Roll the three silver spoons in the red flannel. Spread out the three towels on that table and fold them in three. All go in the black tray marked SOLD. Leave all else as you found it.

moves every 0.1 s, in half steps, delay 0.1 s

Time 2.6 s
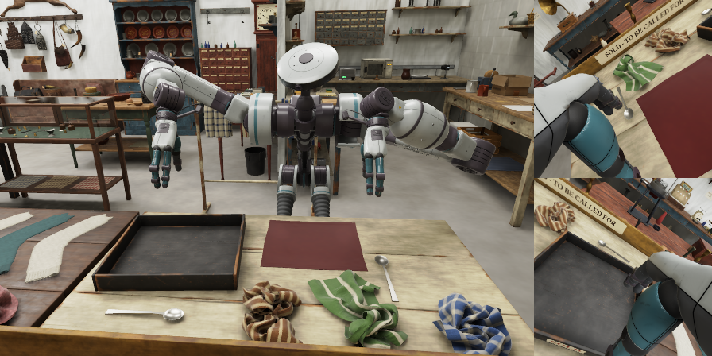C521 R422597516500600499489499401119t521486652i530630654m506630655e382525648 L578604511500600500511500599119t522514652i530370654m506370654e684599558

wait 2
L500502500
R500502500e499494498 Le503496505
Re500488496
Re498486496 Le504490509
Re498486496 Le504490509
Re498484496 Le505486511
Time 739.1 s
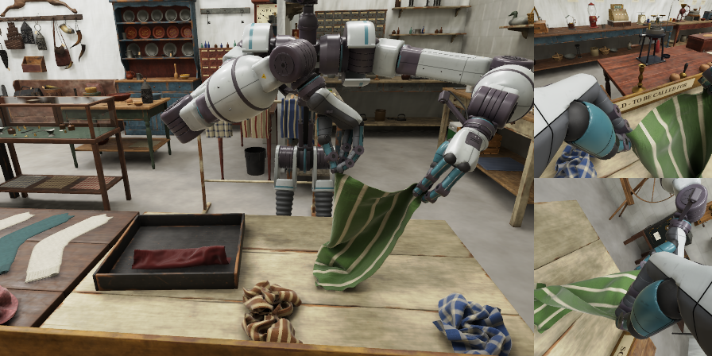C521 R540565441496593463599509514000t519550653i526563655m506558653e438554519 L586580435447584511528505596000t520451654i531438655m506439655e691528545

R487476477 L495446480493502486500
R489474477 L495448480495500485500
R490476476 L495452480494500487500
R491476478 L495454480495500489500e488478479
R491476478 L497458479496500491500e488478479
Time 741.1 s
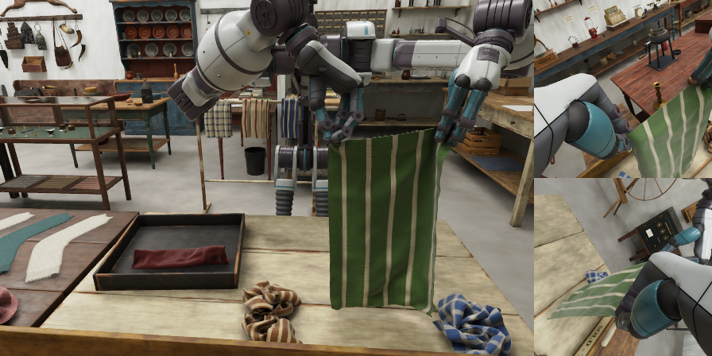C521 R532541418497593463599509514000t519550653i526563655m506558653e447536510 L582541412475597502535507593000t520451654i531439654m506439655e675513524

hold
hold
hold
hold
L500502500
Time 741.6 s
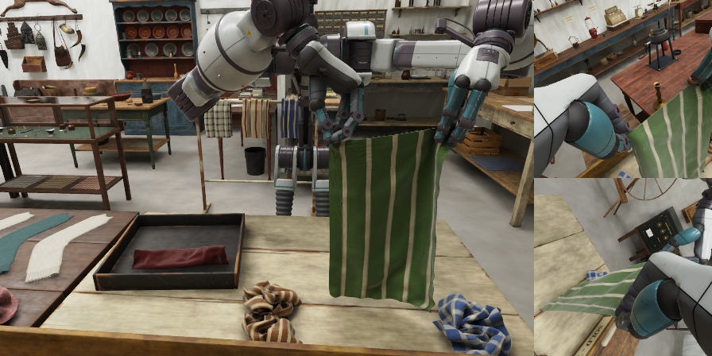C521 R532541418496593463599509514000t519550653i526563655m506558653e447535510 L582541413474597502535507593000t520451654i531439654m506439655e676514524

hold
hold
hold
hold
hold
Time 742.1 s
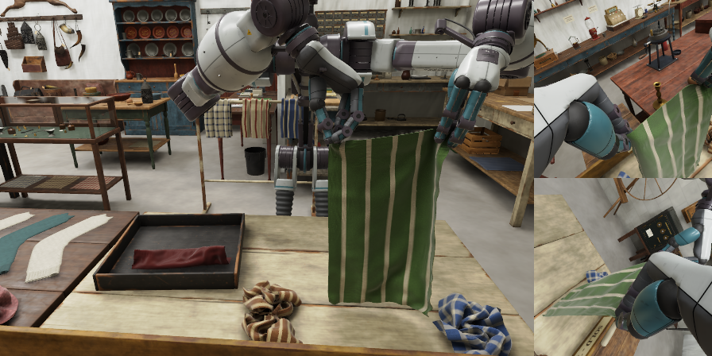C521 R532541418496593463599509514000t519550653i526563655m506558653e447535510 L582541413474597502535507593000t520451654i531439654m506439655e676514524

hold
hold
hold
hold
hold
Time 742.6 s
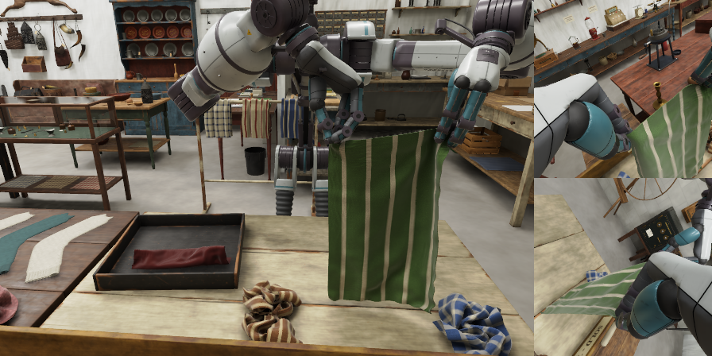C521 R532541418496593463599509514000t519550653i526563655m506558653e447535510 L582541413474597502535507593000t520451654i531439654m506439655e676514524

hold
hold
hold
hold
R499508503 L502506504501502497500
